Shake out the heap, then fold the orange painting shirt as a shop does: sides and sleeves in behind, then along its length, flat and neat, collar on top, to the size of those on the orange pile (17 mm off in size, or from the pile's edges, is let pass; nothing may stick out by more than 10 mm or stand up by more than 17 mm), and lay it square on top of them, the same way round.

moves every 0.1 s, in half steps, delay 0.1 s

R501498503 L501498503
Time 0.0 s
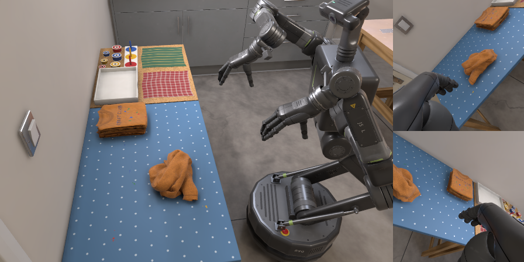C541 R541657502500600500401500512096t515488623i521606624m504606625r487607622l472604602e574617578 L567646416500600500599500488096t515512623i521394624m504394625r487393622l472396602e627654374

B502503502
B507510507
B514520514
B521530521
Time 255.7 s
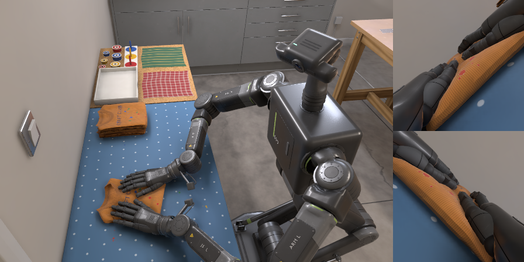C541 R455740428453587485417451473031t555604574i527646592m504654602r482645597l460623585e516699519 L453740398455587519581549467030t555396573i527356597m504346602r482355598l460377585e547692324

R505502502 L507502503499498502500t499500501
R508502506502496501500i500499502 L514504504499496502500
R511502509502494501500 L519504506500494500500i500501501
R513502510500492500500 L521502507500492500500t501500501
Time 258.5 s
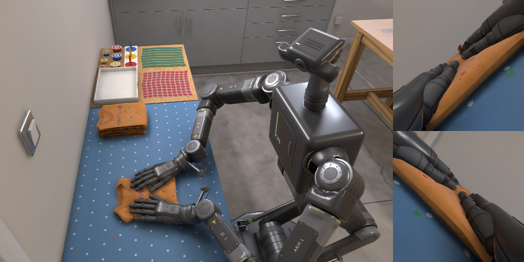C541 R465740434457587476424451458029t555604574i527643596m504654602r482645597l460623585e523694532 L469740404452587510585549484030t556396574i527357597m504346602r482355598l460377585e554702327

Ri500499501 B492500500
Lt501501500 B491500500
Li500501501 B491500500
Ri500500501 Lt500501500 B490500500
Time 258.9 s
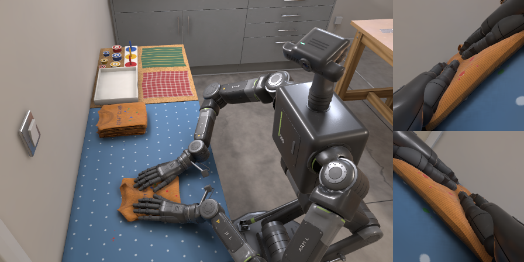C541 R468740435458587476424451458029t555604574i527643596m504654602r482645597l460623585e526694532 L472740404452587510585549484030t556396574i527357596m504346602r482355598l460377585e558702328

B490500500
Li500500501 B489500500
Lt499500500i500500502 B489500500
Rt501499501 Lt499499500i500500501 B489500500
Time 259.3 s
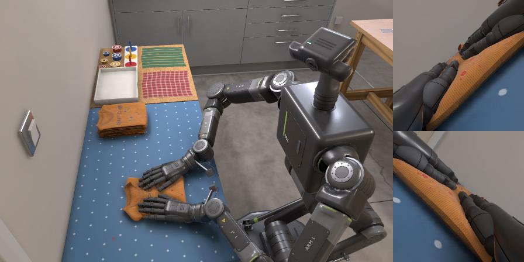C541 R472740435457587476424451458030t555604574i527644597m504654602r482645597l460623585e531694533 L477740405452587510585549484030t555397574i527357596m504346602r482355598l460377585e562702329

Lt497499500 B490500500
Lt496498500i500501501 B490500500
Lt497499500 B490500500
Rt501500500 B490500500
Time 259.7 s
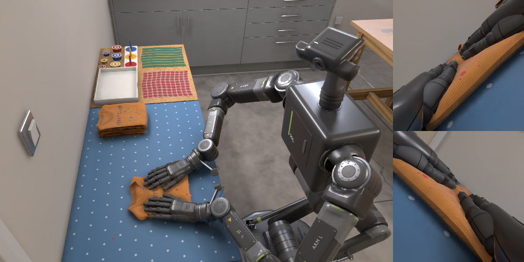C541 R477740436457587476424451458030t555604575i527644597m504654602r482645597l460623585e535694534 L481740406452587510585549484029t553395574i527357597m504346602r482355598l460377585e567702329

B491500500
B492500500
Lt500500501i500501500 B493500500
B493500500
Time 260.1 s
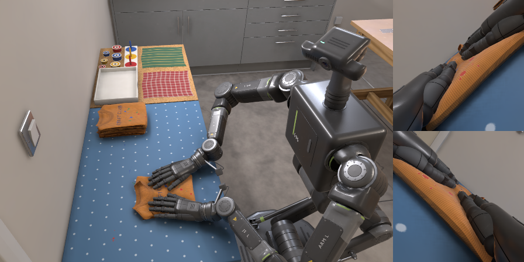C541 R481740437457587476424451458030t556604574i527644597m504654602r482645597l460623585e539694534 L485740407452587510585549484028t551395574i527357597m504346602r482355598l460377585e570702330

Lt500501501 B494500500
B495500500
B496500500
Li500500501
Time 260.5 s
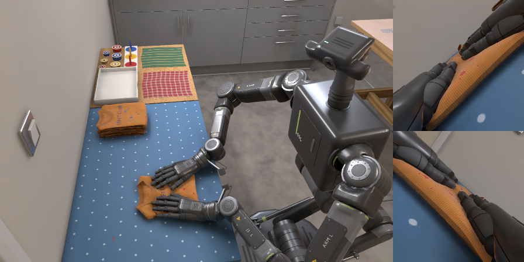C541 R484740437457587476424451458030t556604574i527644597m504654602r482645597l460623585e542694535 L488740407452587510585549484029t551395574i527357597m504346602r482355598l460377585e573702330

Lt499500500 B499500500
Lt500500501
Rt499500500i501499501 Lt501500500 B499500500
Lt501500500 B497500500
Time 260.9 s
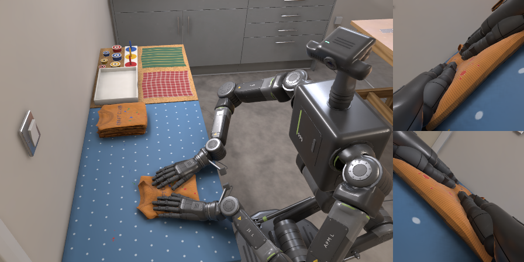C541 R484740437457587476424451458030t556604574i527644597m504654602r482645597l460623585e542694535 L488740407452587510585549484029t551395574i527357597m504346602r482355598l460377585e574702331

B496500500
B495500500
Rt501499501 B493500500
Ri500499500 B492500500
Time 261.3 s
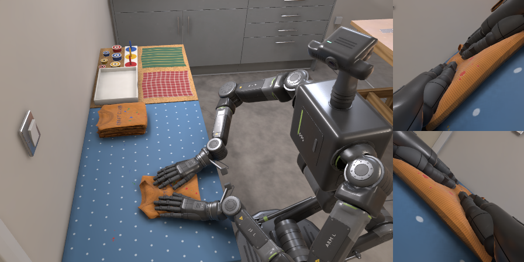C541 R486740437457587476424451458029t555604574i527643597m504654602r482645597l460623585e544694535 L490740407452587510585549484029t552395574i527357597m504346602r482355598l460377585e575702331

B491500500
B491500500
Li501500500 B490500500
Ri500500501 Li500500499 B490500500
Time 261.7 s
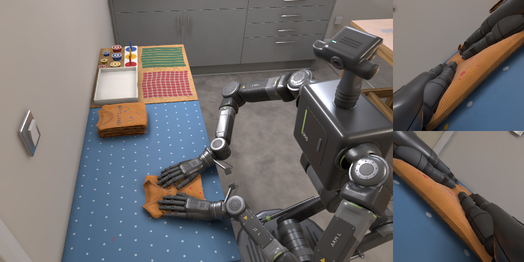C541 R489740438457587476424451458029t555604575i527643597m504654602r482645597l460623585e548694536 L494740408452587510585549484029t552395574i527357597m504346602r482355598l460377585e579702331

Rt501499500 B490500500
B490500500
Rt500500499 Li500500501 B490500500
Rt499501500 B490500500
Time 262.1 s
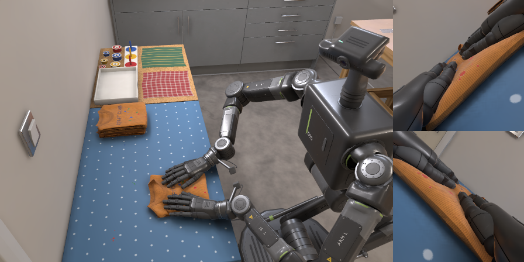C541 R494740439457587476424451458030t555604574i527643597m504654602r482645597l460623585e552694536 L498740409452587510585549484029t552395574i527356596m504346602r482355598l460377585e583702332

Rt496501500 B491500500
Ri499500501 B492500500
Li500501501 B494500500
Rt498501501 B495500500
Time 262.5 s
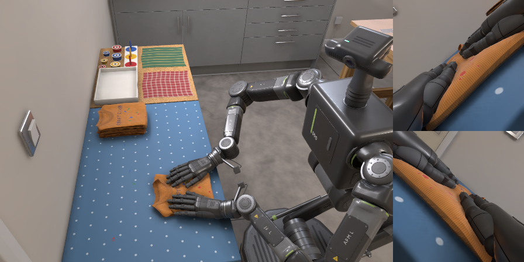C541 R498740439457587476424451458029t552605574i527644597m504654602r482645597l460623585e556694537 L502740409452587510585549484029t552395574i527356597m504346602r482355598l460377585e587702333

Rt500500501i500500499 B496500500
Ri500499500 B497500500
Ri501500499
Ri501499500
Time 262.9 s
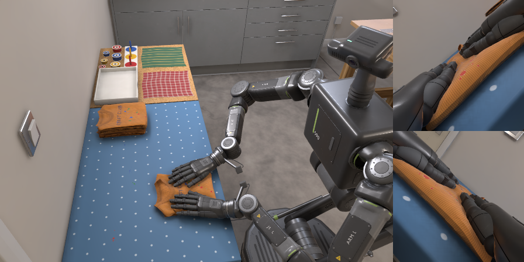C541 R499740440457587476424451458028t551605574i526644597m504654602r482645597l460623585e557694537 L504740409452587510585549484029t551395574i527356597m504346602r482355598l460377585e589702333

Li500501500 B498500500
Ri500499501 B497500500
Ri500499502 B496500500
B494500500
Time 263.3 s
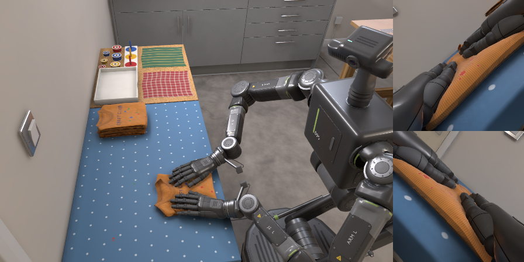C541 R500740440458587476424451458028t551605574i527643596m504654602r482645597l460623585e558694537 L504740410452587510585549484029t551395574i527357597m504346602r482355598l460377585e590702333

Ri500500501 B493500500
B492500500
Rt501500500 B491500500
Li500500501 B491500500
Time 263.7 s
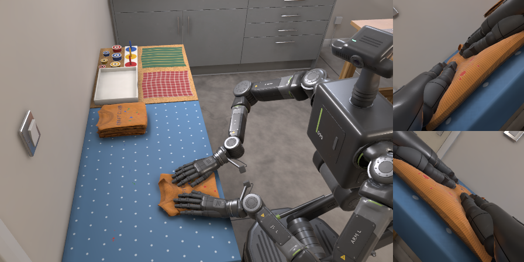C541 R503740440457587476424451458029t551605575i527644597m504654602r482645597l460623585e561694538 L507740410452587510585549484029t551395574i527357596m504346602r482355598l460377585e593702334

B491500500
B490500500
B489500500
B489500500
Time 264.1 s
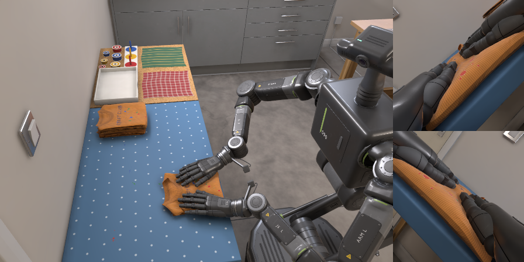C541 R506740441457587476424451458028t552605574i527644597m504654602r482645597l460623585e565694538 L510740411452587510585549484029t551395574i527356597m504346602r482355598l460377585e597702334

B490500500
B490500500
B490500500
Ri500499501 Li501501501 B491500501
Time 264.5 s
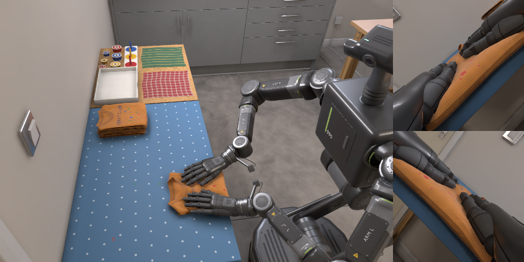C541 R512740442457587476424451458028t552605574i527644597m504654602r482645597l460623585e570694539 L516740411452587510585549484029t551395574i527356597m504346602r482355598l460377585e601702335

Rt501499500 B492500501
B493500500
Ri500499500 B494500499
B495500500
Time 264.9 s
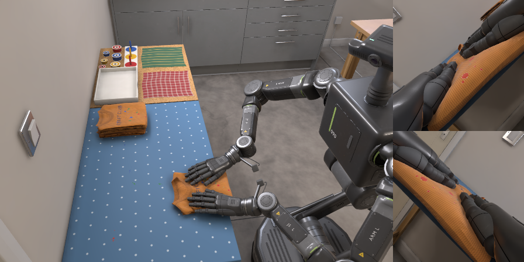C541 R515740442457587476424451458028t552605574i527643597m504654602r482645597l460623585e573694540 L519740412451587510585550484029t551395574i527357597m504346602r482355598l460377585e605702335

Rt499500500 B497500500
Rt498501500 B498500500
hold
Ri500500501 Li499500500
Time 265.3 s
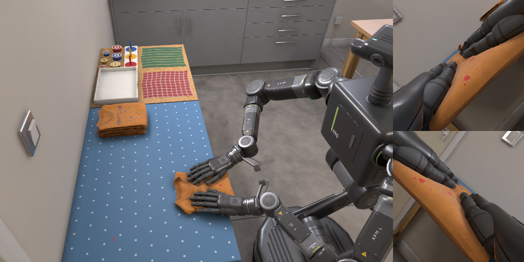C541 R517740442457587476424451458028t551605574i527643597m504654602r482645597l460623585e575694540 L521740412451587510585550484029t551395574i527357597m504346602r482355598l460377585e606702336

Rt500500501 Lt500500499
hold
Rt500499501
hold
